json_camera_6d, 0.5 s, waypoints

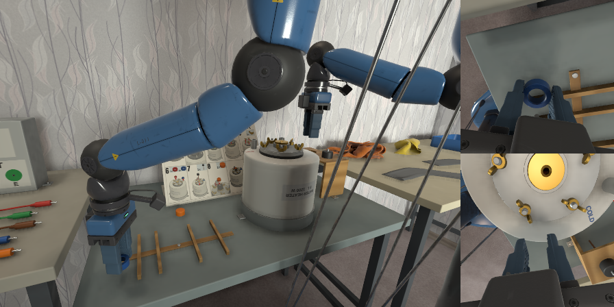R 253 -65 670, -2 96 27, -13 -27 95, 27. L -235 225 453, -3 96 27, 0 -27 96, 34. Base. Camera 394, 2 -96 -27
{"right": {"position": [0.253, -0.065, 0.670], "rotation": [-0.991, 0.015, -0.135, -0.134, -0.268, 0.954], "gripper": 0.027}, "left": {"position": [-0.235, 0.225, 0.453], "rotation": [-1.000, -0.025, -0.006, 0.001, -0.273, 0.962], "gripper": 0.034}, "base": [0.000, 0.000, 0.000]}

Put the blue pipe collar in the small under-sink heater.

{"right": {"position": [0.375, -0.075, 0.717], "rotation": [-0.950, -0.103, 0.296, 0.313, -0.249, 0.917], "gripper": 0.027}, "left": {"position": [-0.147, 0.129, 0.509], "rotation": [-0.838, -0.170, 0.518, 0.545, -0.216, 0.810], "gripper": 0.025}, "base": [0.000, 0.000, 0.000]}
